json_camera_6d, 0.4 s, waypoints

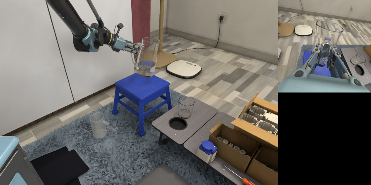R -10 -243 1066, 80 18 57, 42 51 -75, 14. Camera 893, -2 -82 -57
{"arm": {"position": [-0.010, -0.243, 1.066], "rotation": [0.425, -0.840, -0.338, 0.421, 0.514, -0.748], "gripper": 0.014}}

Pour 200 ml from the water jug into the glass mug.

{"arm": {"position": [-0.009, -0.253, 1.059], "rotation": [0.405, -0.844, -0.352, 0.421, 0.514, -0.748], "gripper": 0.000}}
